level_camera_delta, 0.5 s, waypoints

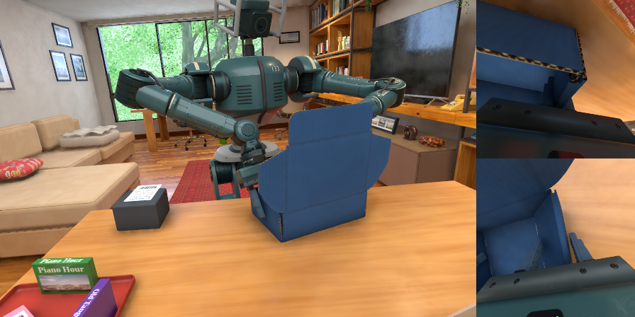R 62 326 623, 27 89 -38, -92 12 -36, 53. L 276 351 710, 15 91 -39, 93 0 37, 9. Base. Camera 377, -2 29 96, 100 7 0

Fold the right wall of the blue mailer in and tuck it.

R492514496492500520475 L500511501499500500491 B500500500
